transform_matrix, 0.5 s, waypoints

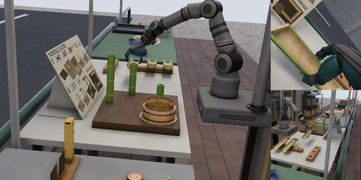R 515 -213 118, 0 0 -100, 100 0 0, 48, tips 15 8 104, 18 69 105, 4 69 105. Base. Camera 392 1634 582, 5 -95 -32, -99 -8 6
matrix: -0.002 1.000 0.003 0.515 1.000 0.002 -0.003 -0.213 -0.003 0.003 -1.000 0.118; gripper: 0.048; thumb: 0.015 0.008 0.104; index: 0.018 0.069 0.105; middle: 0.004 0.069 0.105
base: 0.000 0.000 0.000

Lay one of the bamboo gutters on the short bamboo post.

matrix: -0.541 0.841 0.001 0.466 0.841 0.541 0.000 -0.083 -0.001 0.001 -1.000 0.214; gripper: 0.034; thumb: 0.015 0.019 0.103; index: 0.018 0.064 0.104; middle: 0.005 0.063 0.104
